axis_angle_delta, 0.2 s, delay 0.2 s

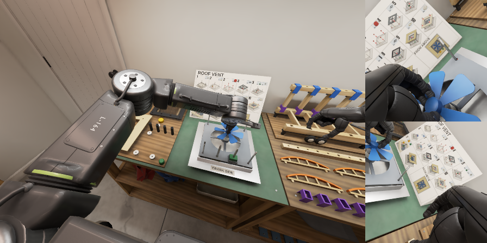R 541 -363 226, -1 0 -100, 81 58 0, 24, tips 13 14 105, 13 65 106, 5 37 62, -8 33 56, -18 32 50. L 557 -83 139, 0 0 -100, -99 14 0, 16, tips 12 -24 104, 20 -54 105, 5 -52 106, -9 -35 47, -18 -35 43. Base. Camera 135 19 542, 71 19 -68, 26 -97 0

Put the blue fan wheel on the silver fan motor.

right position: 0.0 0.0 0.0; gripper: 2.4; thumb: 0.0 0.0 0.0; index: 0.0 0.0 0.0; middle: 0.0 0.0 -0.1; ring: 0.0 0.0 0.0; little: 0.0 0.0 0.0
left position: 0.1 0.0 -0.2; rotation: -0.69 -0.71 -0.13 0.2; gripper: 0.1; thumb: 0.1 -1.3 -0.4; index: -0.1 0.7 -0.2; middle: 0.0 0.6 -0.2; ring: 0.0 0.0 0.0; little: 0.0 0.0 0.0
base: 0.0 0.0 0.0
